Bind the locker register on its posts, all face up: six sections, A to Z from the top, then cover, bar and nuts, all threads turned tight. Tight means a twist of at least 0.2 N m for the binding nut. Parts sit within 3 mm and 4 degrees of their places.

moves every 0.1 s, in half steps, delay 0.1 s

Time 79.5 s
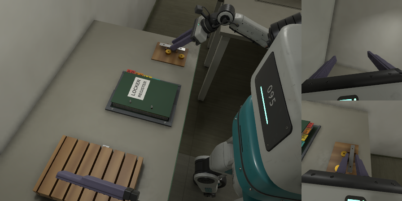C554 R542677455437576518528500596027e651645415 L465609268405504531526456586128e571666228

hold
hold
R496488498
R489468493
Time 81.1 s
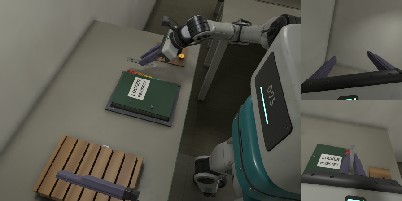C554 R505661410437576519529499596017e601645436 L465609268405504531526456586128e571666228

R496504380e398494475
R506508381e402488469
R512510396e416488465
R518514418e432486470
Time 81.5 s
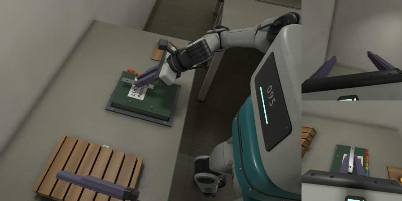C554 R503662383437575519528500596017e578645429 L465609268405504531526456586128e570666228

R517518444e453484483
R511516466e471482494
R506512483e486488499
Re496496500
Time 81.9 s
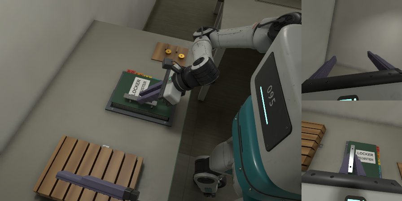C554 R505665370437575519528500596017e566642425 L465609268405504531526456586128e571666228

hold
hold
R502500499
R502504499501500502500e496490505
R502506499e494484510
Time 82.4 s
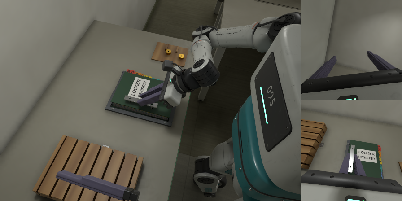C554 R506666369437575518528500596017e566641425 L465609268405504531526456586128e570666228

R500508500e496486509
R501510502e498490508
R501512502e499490507
R500510500e499490505
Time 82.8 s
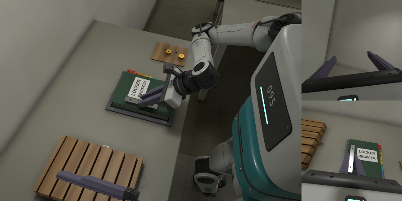C554 R506668369436575519528500596017e565639427 L465609268405504531526456586128e570666228

R500510500e499490505
R500512500e499492505
R500510500e496490505
R500506500e498494504
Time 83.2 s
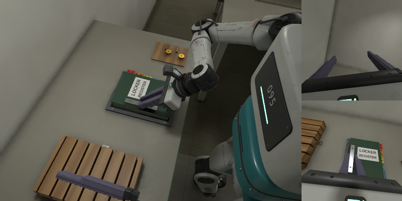C554 R506670369436575519528500596017e564637428 L465609268405504531526456586128e571666228

Re500498500
hold
hold
R500500500498500501521
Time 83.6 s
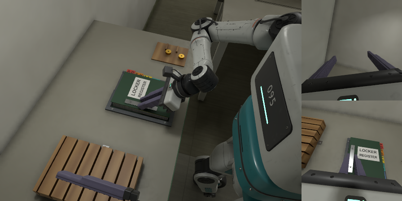C554 R506671369436575519528500596017e564636429 L465609268405504531526456586128e571666228

hold
hold
hold
hold
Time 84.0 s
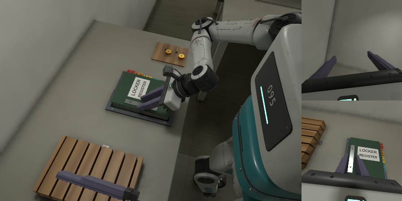C554 R506671369436575518528501596038e564636429 L465609268405504531526456586128e571666228

hold
R500498500
R500484500e487484501
R501470502502498499500e475462509
R508470514501480493500e509438548
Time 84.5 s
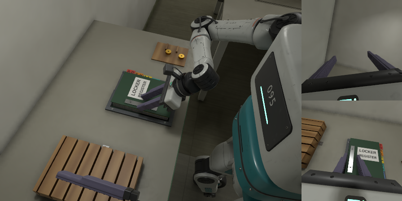C554 R506669369436575518528500596038e563634429 L465609268405504531526456586128e571666228

R518478531498460485500e566426587
R530486549498442480500e626430601
R540490562501432477500e655418594
R544492569503432477500
